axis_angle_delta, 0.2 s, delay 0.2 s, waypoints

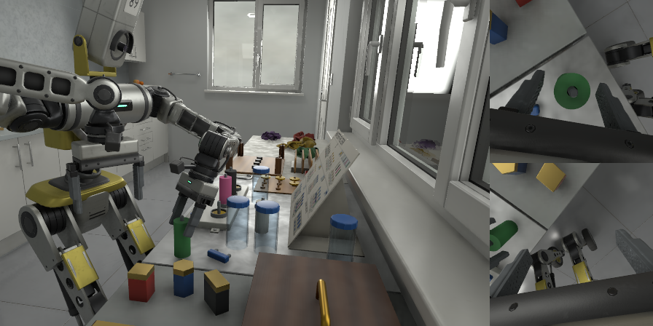R 361 -239 181, 0 0 -100, -30 -95 0, 110. L 411 -82 76, -18 -38 -91, -91 42 0, 68. Base. Camera 895 -660 420, -46 85 -24, 87 49 3

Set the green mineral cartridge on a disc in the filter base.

right position: 0.0 0.0 -0.1
left position: 0.0 0.0 -0.4; rotation: -0.23 -0.88 0.43 0.1
base: -0.1 0.0 0.0
